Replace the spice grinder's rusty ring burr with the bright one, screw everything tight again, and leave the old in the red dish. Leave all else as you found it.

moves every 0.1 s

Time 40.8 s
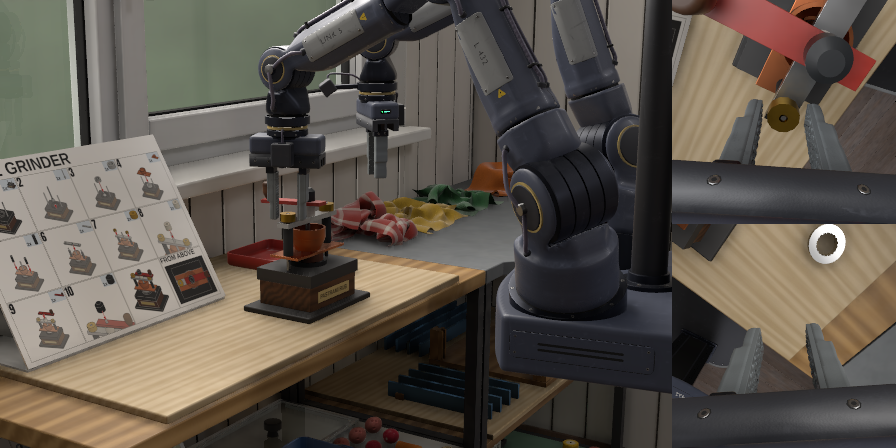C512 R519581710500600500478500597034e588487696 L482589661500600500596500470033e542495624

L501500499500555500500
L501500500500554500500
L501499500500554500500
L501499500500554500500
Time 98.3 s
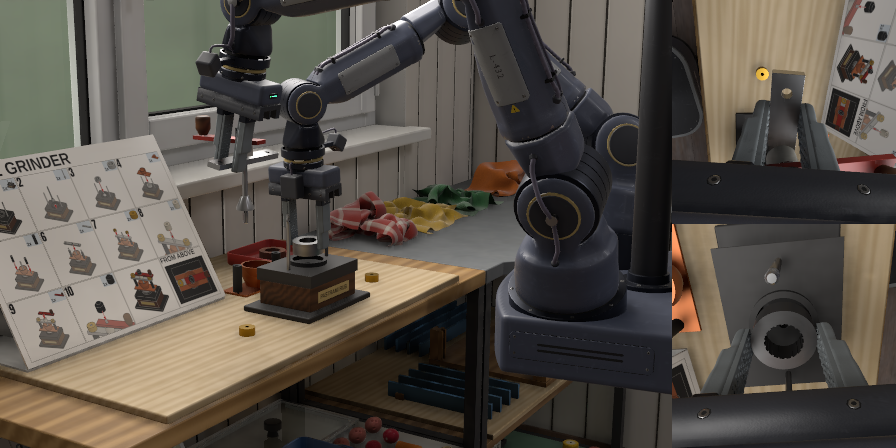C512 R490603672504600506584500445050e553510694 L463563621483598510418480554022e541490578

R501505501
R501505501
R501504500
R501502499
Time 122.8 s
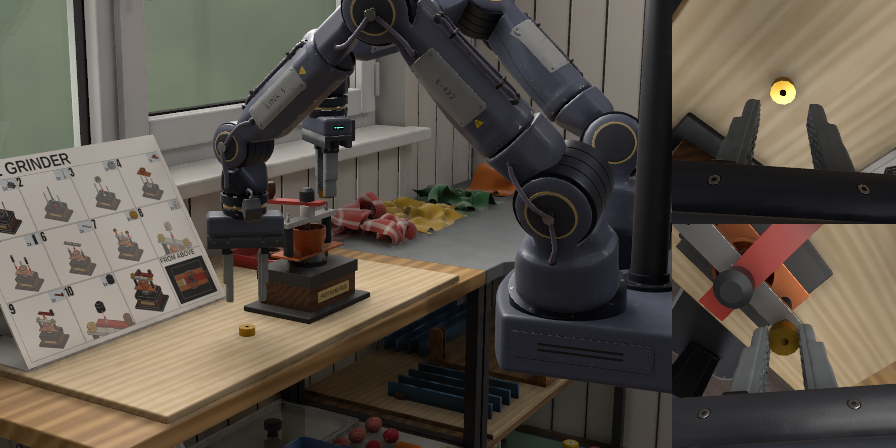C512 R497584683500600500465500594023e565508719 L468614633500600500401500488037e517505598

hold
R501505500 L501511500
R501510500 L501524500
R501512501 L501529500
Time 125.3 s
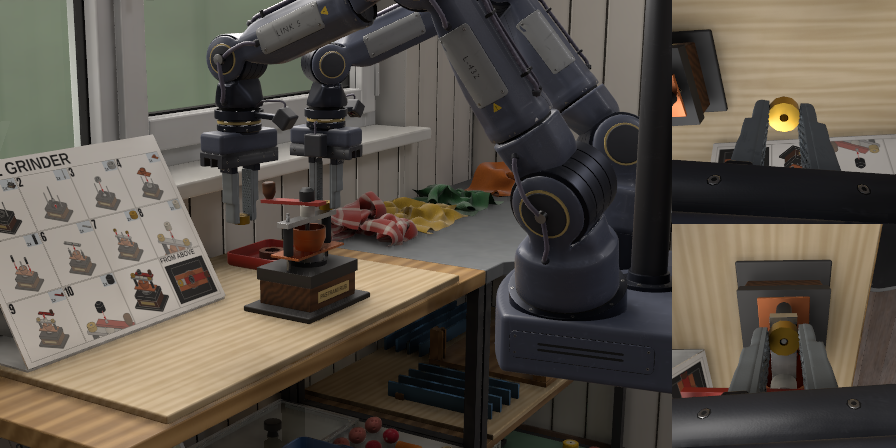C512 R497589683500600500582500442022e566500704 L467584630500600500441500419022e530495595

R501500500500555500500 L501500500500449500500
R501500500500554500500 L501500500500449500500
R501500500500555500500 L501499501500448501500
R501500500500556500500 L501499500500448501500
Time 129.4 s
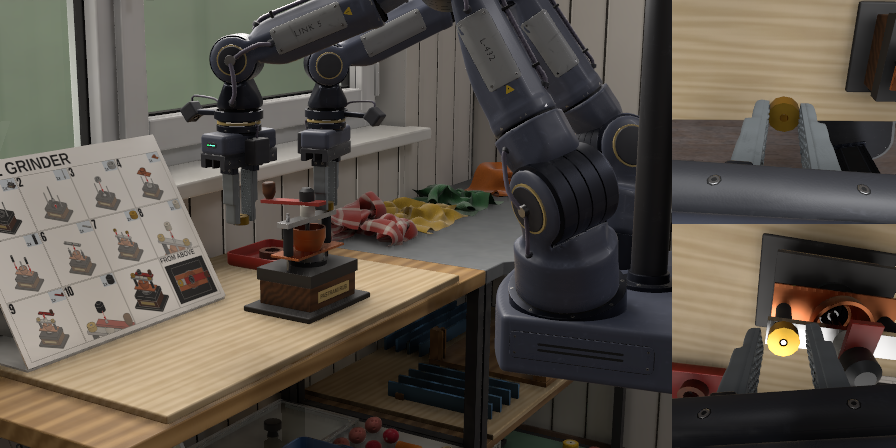C512 R497589683500600500475500403033e568497692 L467584630500600500561500579022e539495620

R501499500500445500500
R501499500500445500500
R501499500500446500500
R501500500500445500500
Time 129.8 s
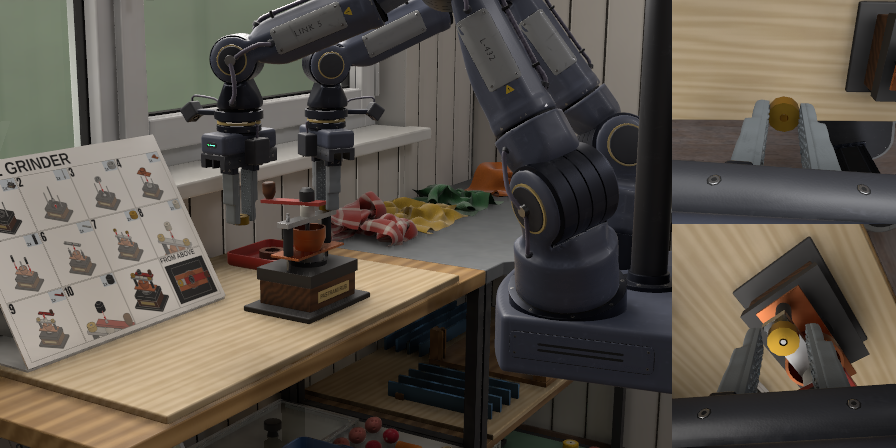C512 R497589683500600500556500417033e567498699 L467584630500600500561500579022e539495620

R501500500500445500500
R501499500500446500500
R501499500500445500500
R501500500500445500500e497505510
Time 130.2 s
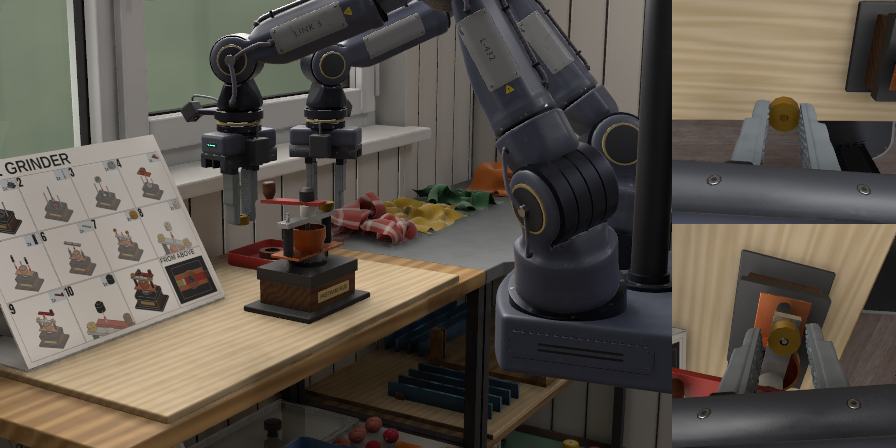C512 R497589683500600500599500484033e566501706 L467584630500600500561500579022e539495620

R501500500500445500500
R501499500500445500500
R501499500500446501500
R501500499500444501500
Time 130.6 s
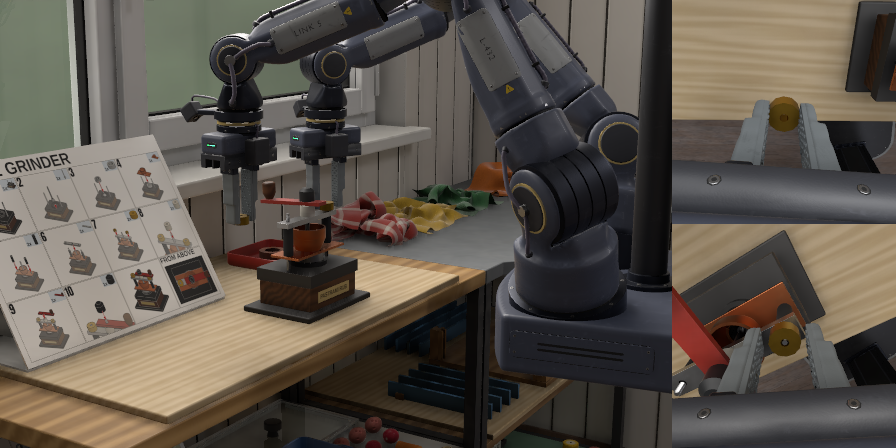C512 R497589683500600500577500563033e565503711 L467584630500600500561500579022e539495620

R502500499500444500500
R501499500500446500500
R501499500500445500500
R501500500500445500500
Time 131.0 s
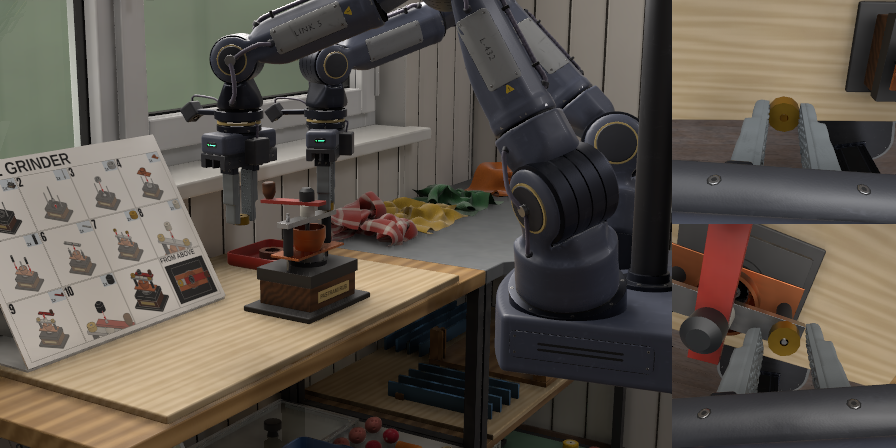C512 R497589683500600500506500600033e564507716 L467584630500600500561500579022e539495620

R501500500500450500467
R501499500500467500500
R501499500500488500500
hold
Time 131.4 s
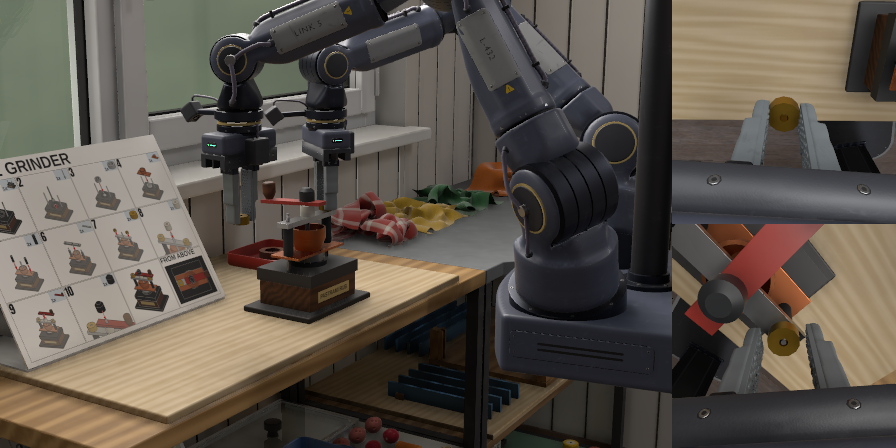C512 R497589683500600500467500594030e563509719 L467584630500600500561500579022e539495620

hold
hold
hold
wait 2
R501500500500523500500
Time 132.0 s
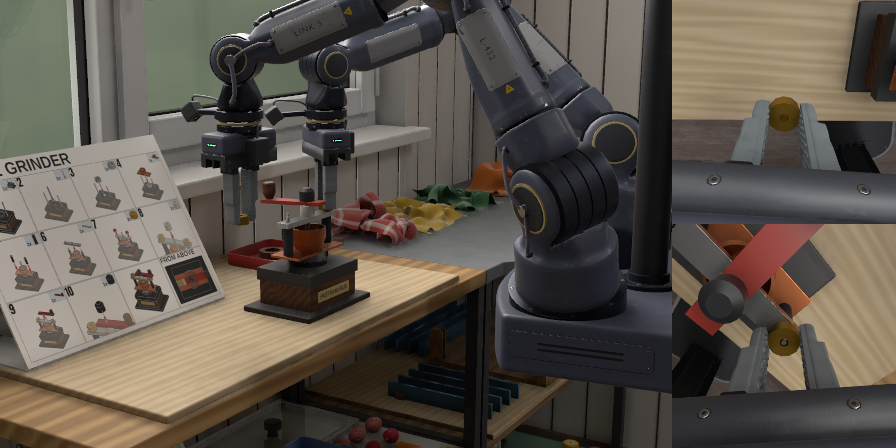C512 R497589683500600500470500596024e563509719 L467584630500600500561500579022e539495620

R501500500500546500500
R501500500500555500500 L501499500
R501500500500555500500
R501500500500555500500
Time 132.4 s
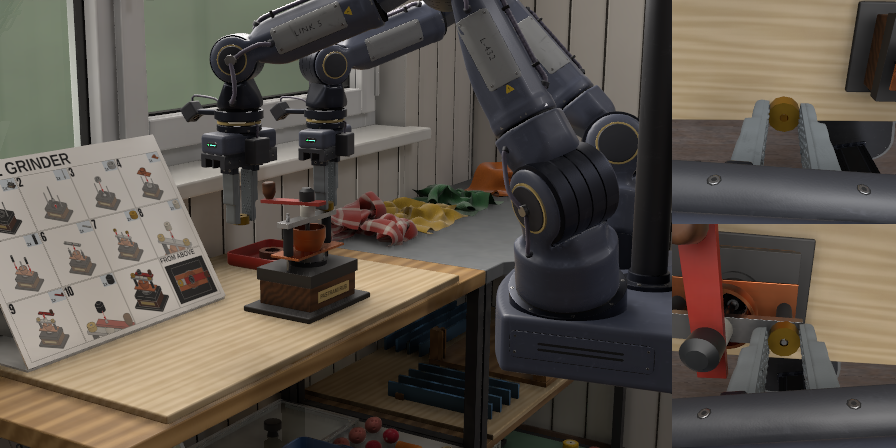C512 R497589683500600500551500586024e564505715 L467584630500600500561500579022e539495621

R501500500501555500500
R501500500501555500500
R501500500500556500500
R501500500500555500500
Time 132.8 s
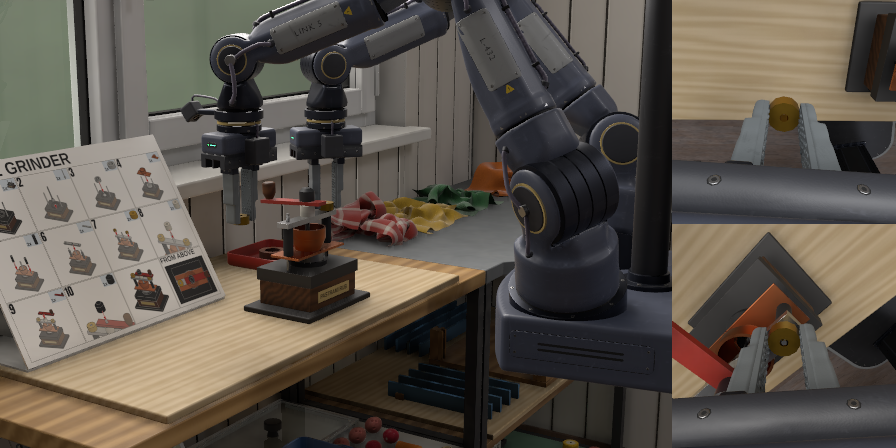C512 R497589683500600500598500521024e566502709 L467584630500600500561500579022e539495621

R501500500500554500500
R501500500500556500500
R501500500501555500500
R501500500501554500500
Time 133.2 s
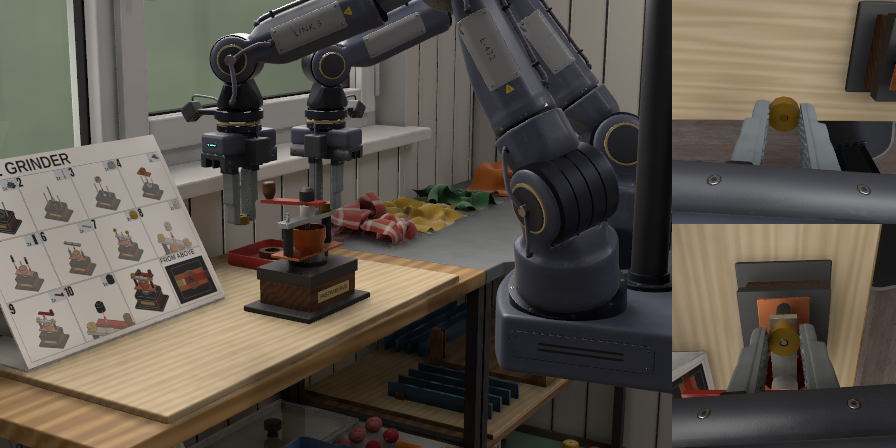C512 R497589683500600500581500441024e567499703 L467584630500600500561500579022e539495621

R501500500500555500500
R501500500500556500500
R501500500500555500500
R501500500500554500500
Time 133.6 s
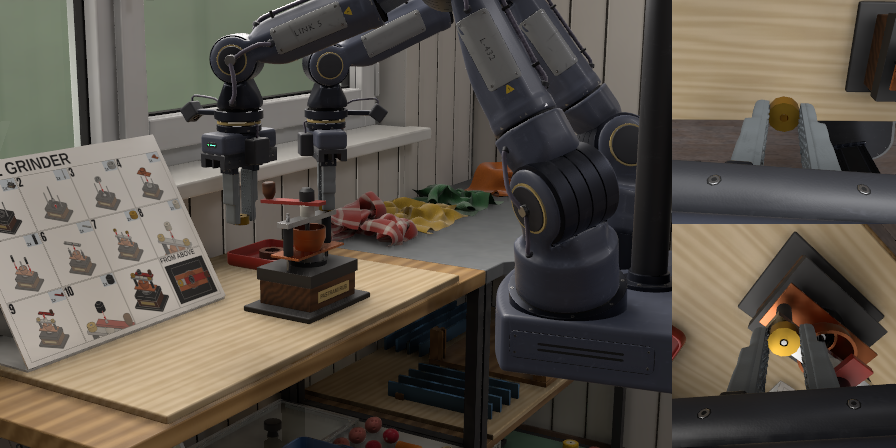C512 R497589683500600500511500401024e567497697 L467584630500600500561500579022e539495621

R501500500500554500500
R501500500500556500500
R501500500500556500500
R501500500500555500500
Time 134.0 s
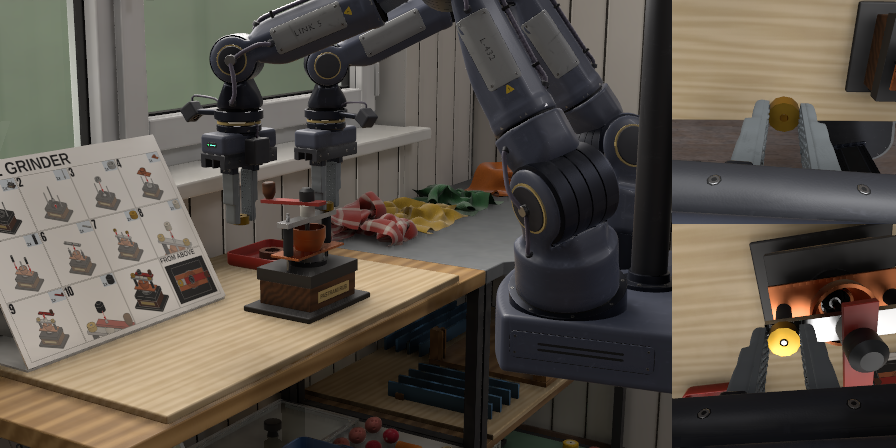C512 R497589683500600500433500426024e568496690 L467584630500600500561500579022e539495621

R501500500501554500500
R501500500501555500500
R501500500500556500500
R501500500500556500500e499502477
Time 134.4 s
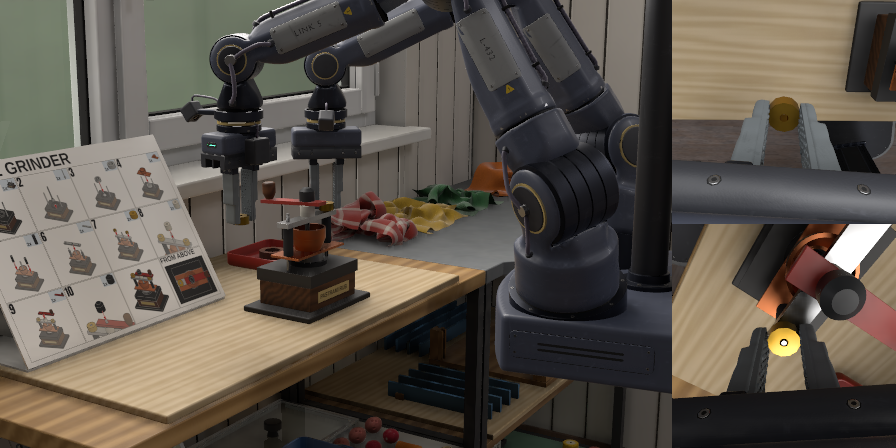C512 R497589683500600500400500501024e568496682 L467584630500600500561500579022e539495621

R501500500500555500500
R501500500501554500500
R501500500501555500500
R501500500500556500500
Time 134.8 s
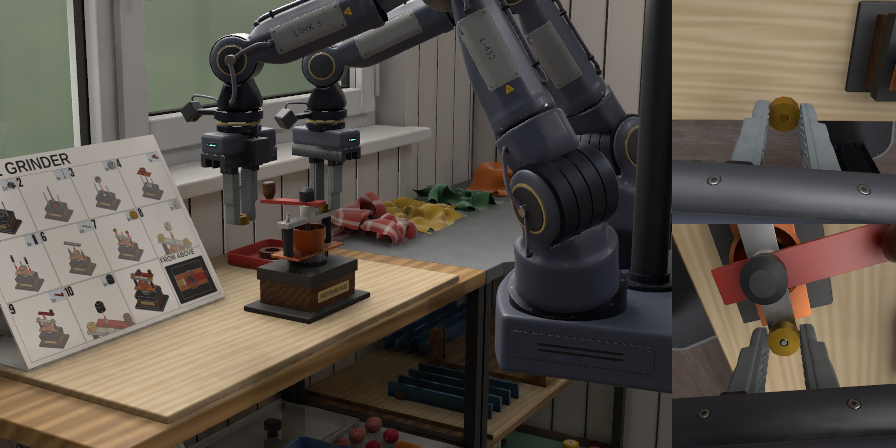C512 R497589683500600500434500575024e567497672 L466584630500600500561500579022e539495621

R501500500500556500500
R501500500500554500500
R501500500500552500510e497510477
R501500500500531500509
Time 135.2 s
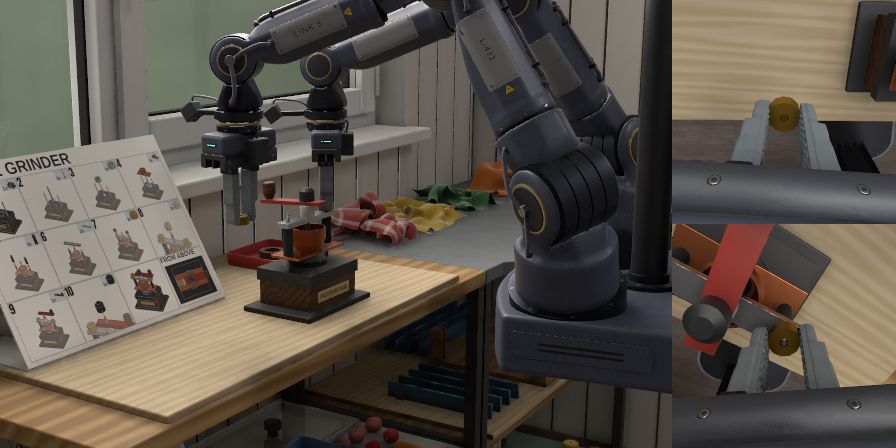C512 R497589683500600500504500600024e567500663 L467584630500600500561500579022e539495621

hold
hold
hold
hold
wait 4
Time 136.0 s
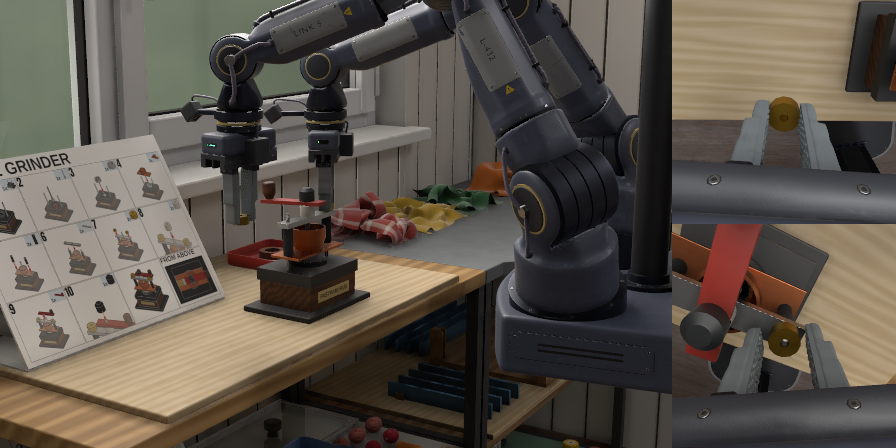C512 R497590683500600500507500600033e566501662 L466584630500600500561500579022e539495620

R502499501
hold
hold
hold
R501499500500477500500
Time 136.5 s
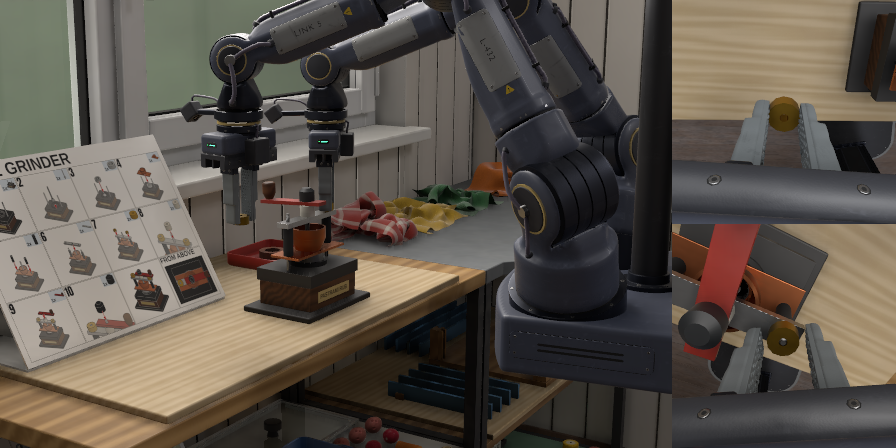C512 R497590683500600500507500600033e567501662 L466584630500600500561500579022e539495620

R501499500500454500500
R501499500500447501500
R501500500500445500500
R502499500500446500500
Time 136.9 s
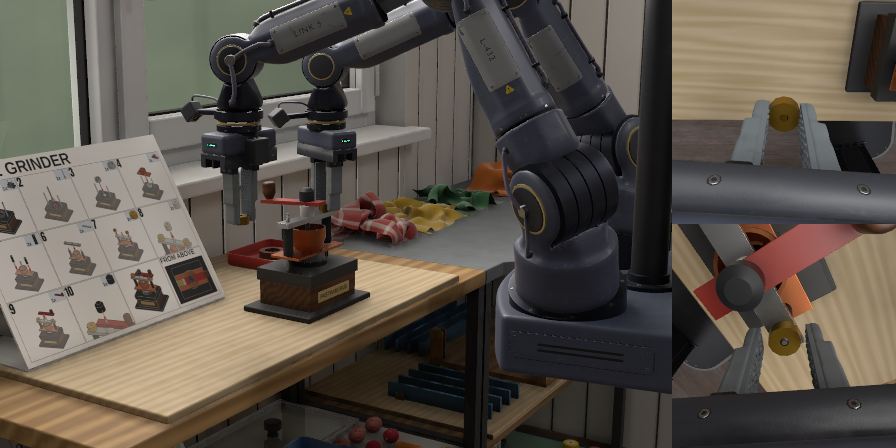C512 R497590683500600500437500578033e567498670 L467584630500600500561500579022e539495620

R501499500500445500500
R501499500500444500500
R501499501500444500500
R501499501500445500500
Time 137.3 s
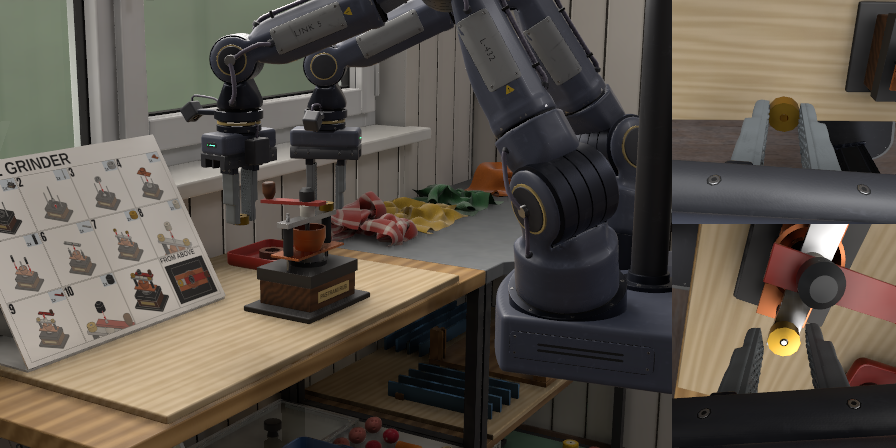C512 R497589683500600500400500505033e568496679 L466584630500600500561500579022e539495620

R501500500500445500500
R501499500500445500500
R502499500500446500500e499501515
R502500500500446500500
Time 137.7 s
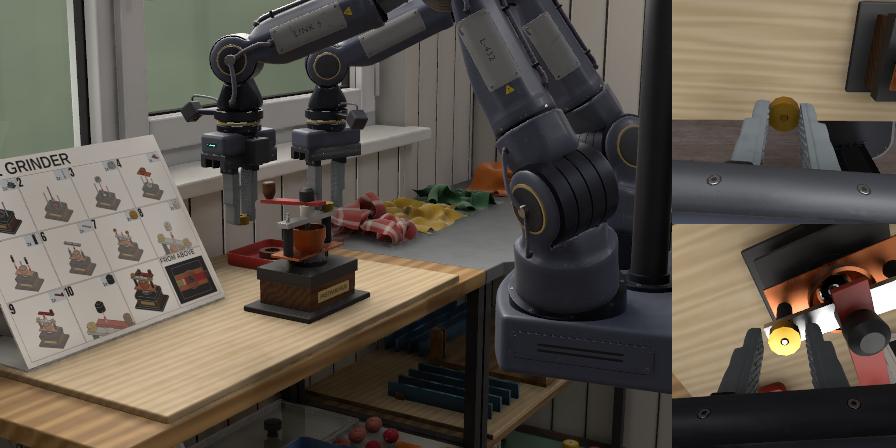C512 R497589683500600500430500429033e568496687 L467584630500600500561500579022e539495620

R501500500500446500500
R501499500500445500500
R501499500500445500500
R501499500500444500500
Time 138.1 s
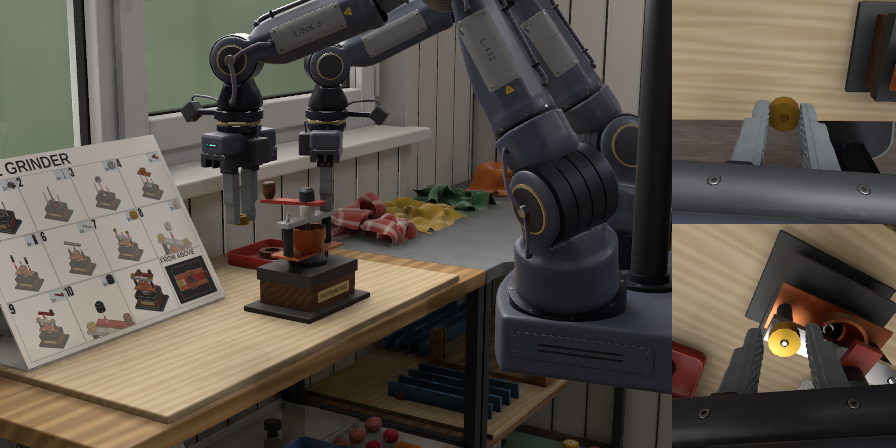C512 R497590683500600500505500400033e568497694 L467584630500600500561500579022e539495620

R501499500500444500500
R501499500500444500500
R501499500500445500500
R501499500500446500500
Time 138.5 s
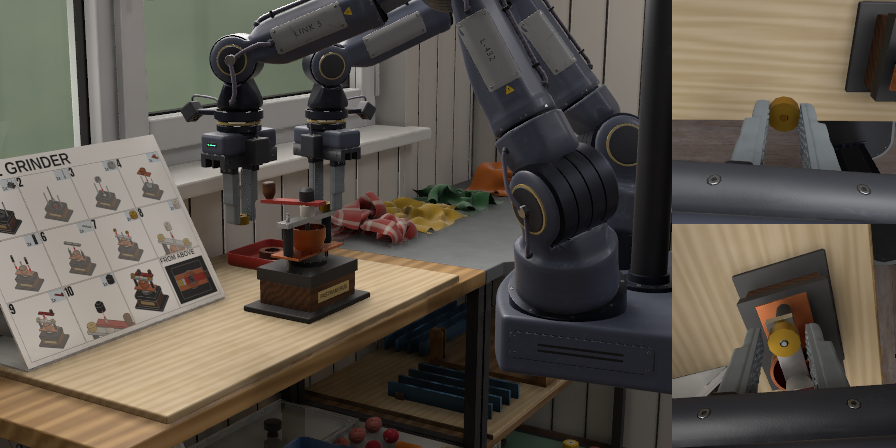C512 R497589683500600500578500438033e567499702 L467584630500600500561500579022e539495620

R501500500500445500500
R501500499500444500500
R501500499500445500500
R501499500500445500500
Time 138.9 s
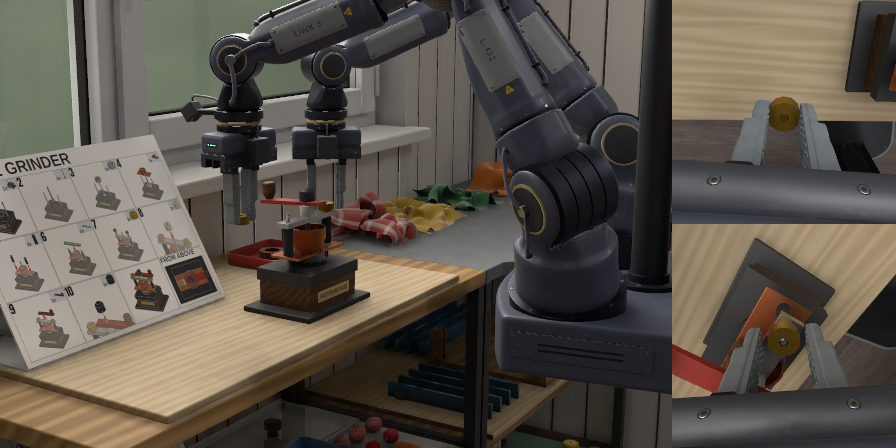C512 R497590683500600500599500516033e566502708 L467584630500600500561500579022e539495620

R501499500500445500500
R501500500500444500500
R502500500500448500467
R501499500500468501500
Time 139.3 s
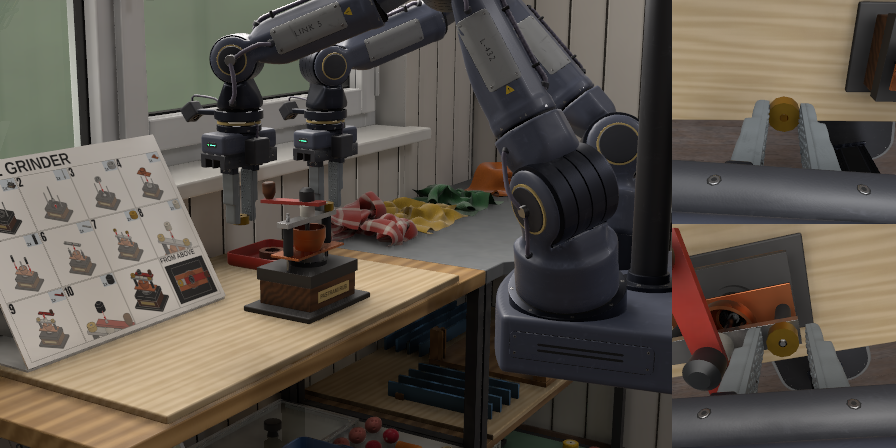C512 R497590684501600500556500583033e565505714 L466584630500600500561500579022e539495620

R501499499500488501500
hold
hold
hold
hold
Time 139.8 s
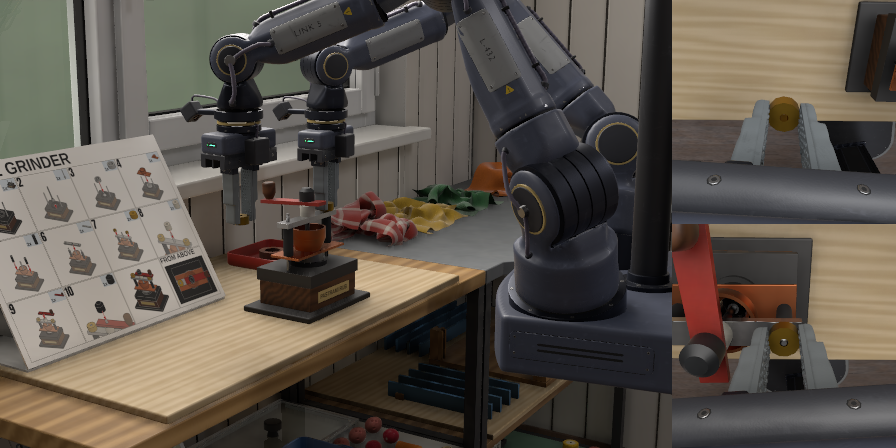C512 R497590683500600500547500588023e565505714 L466584630500600500561500579022e539495620

R502499500500523500500
R502500500500546500500
R502500500500554500500
R502500500500556500500
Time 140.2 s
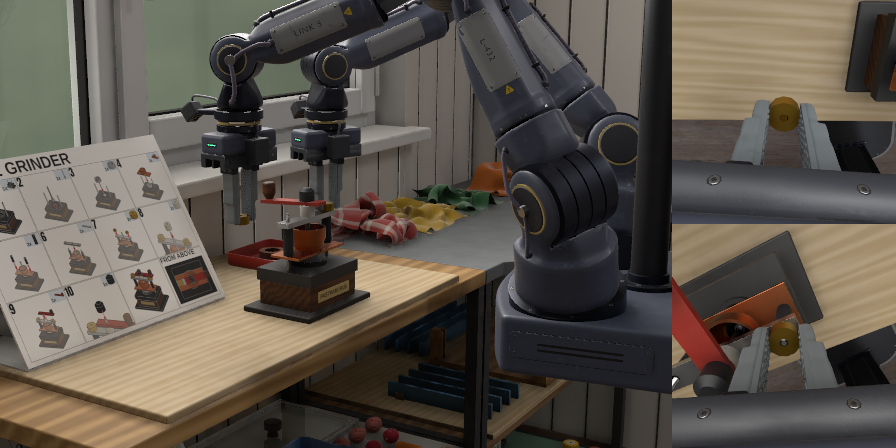C512 R497590683500600500586500551022e566503711 L467584630500600500561500579022e539495620

R502500500500554500500e501492484
R502500500500555500500
R502500500500556500500
R501499500500556500500
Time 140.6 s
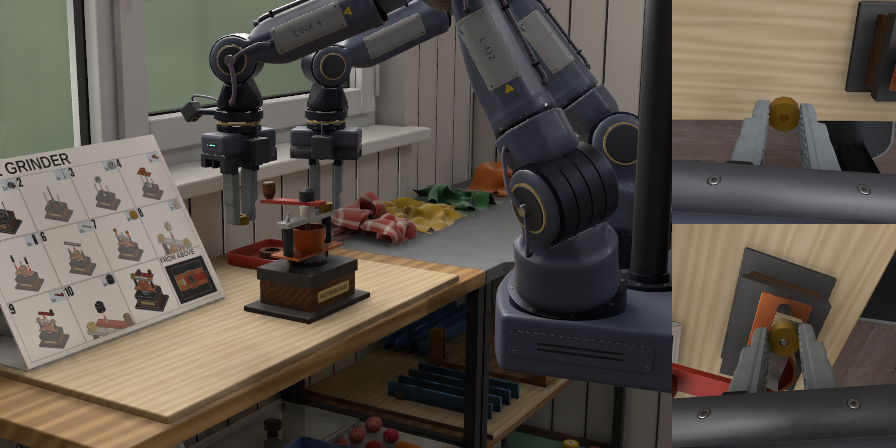C512 R497590683500600500596500472022e566500704 L466584630500600500561500579022e539495621

R501499500500556500500
R501500500500555500500
R501500500500554500500
R501500500500554500500
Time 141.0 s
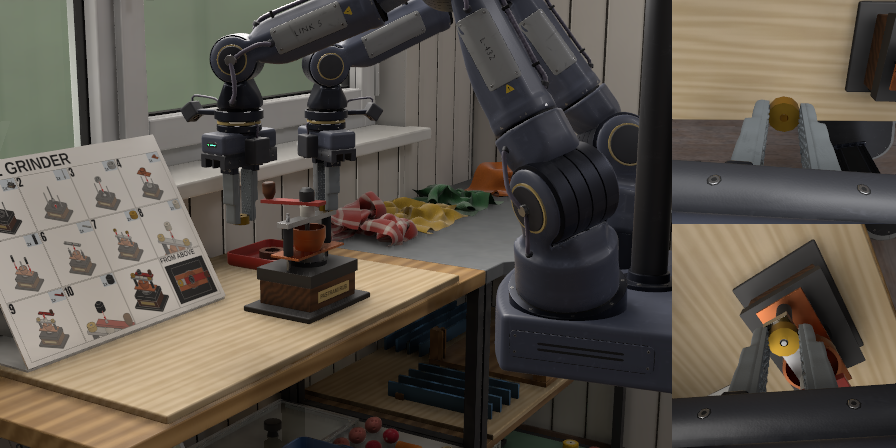C512 R497590683500600500543500409022e567498698 L467584630500600500561500579022e539495621

R501500500500553500500
R501499500500554500500
R501499500500554500500
R501500500500554500500
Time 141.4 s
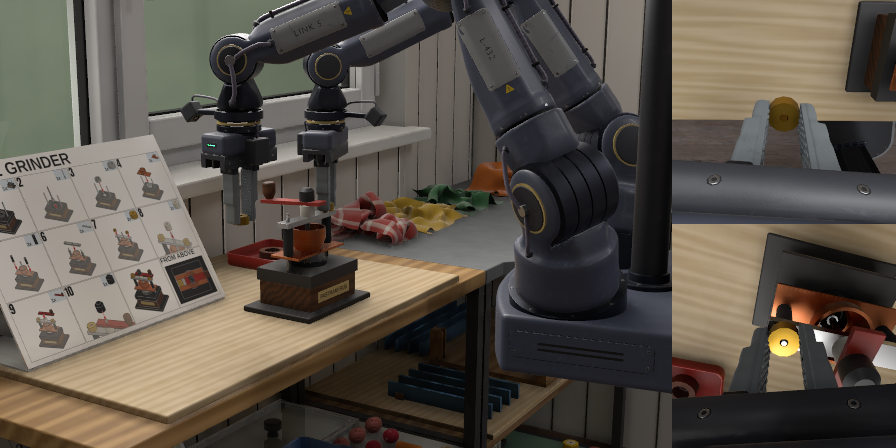C512 R497590683500600500464500407022e567497691 L467584630500600500561500579022e539495621

R501500501500555500500
R501500501500555500500
R501500501501555500500
R501500501501555500500e500501477
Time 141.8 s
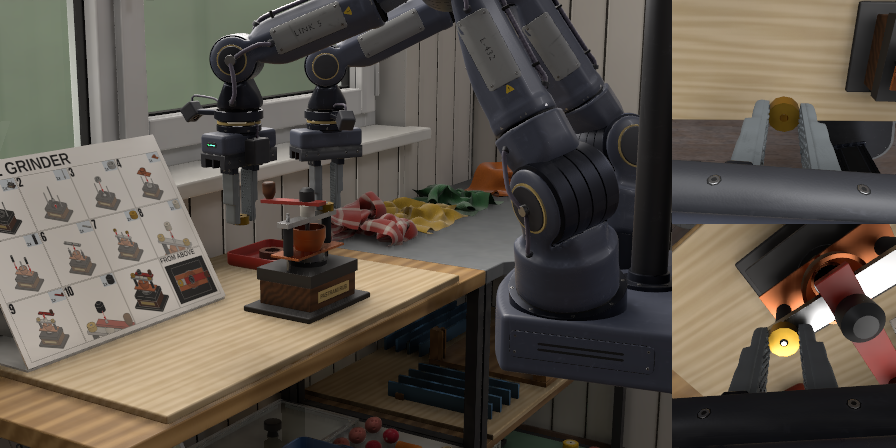C512 R497590683500600500406500465022e568496683 L467584630500600500561500579022e539495621

R501500501501554500500
R502500501501554500500
R502499501500554500500
R502499501500554500500
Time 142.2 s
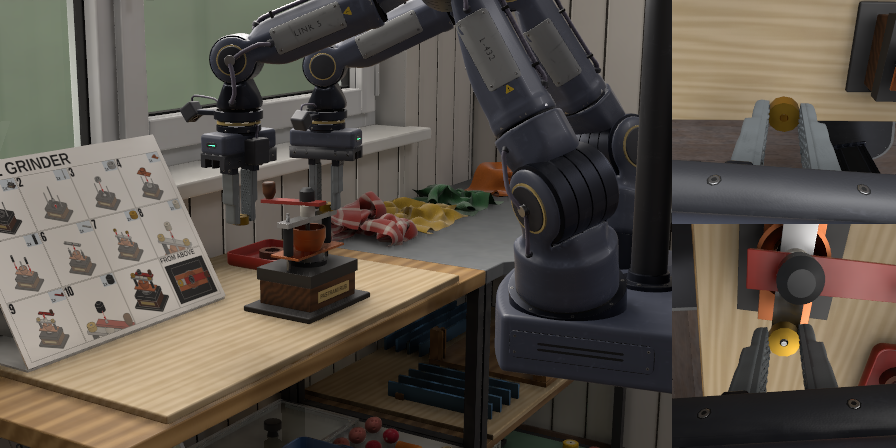C512 R497590683500600499411500545022e568497674 L466584630500600500561500579022e539495621

R502499501501553500500
R502500501501553500500
R502500501500554500500
R502500501500551500511
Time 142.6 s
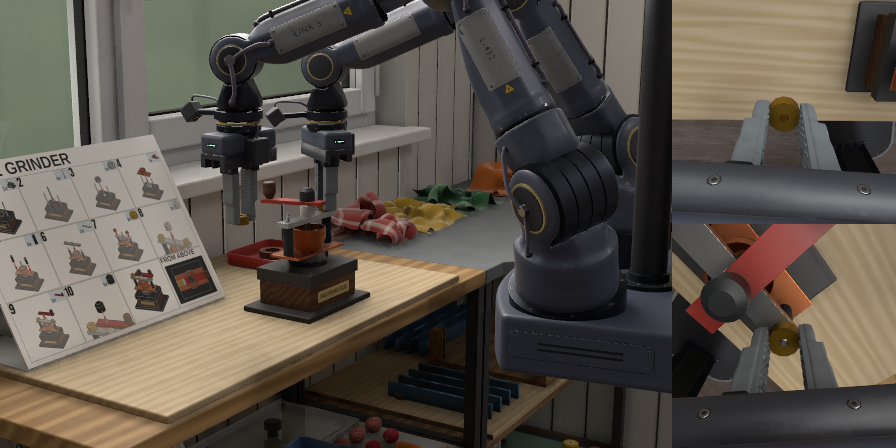C512 R497590683500600499472500596022e567499666 L466584630500600500561500579022e539495621

R502499500501532500500
hold
R502499500500502500500
hold
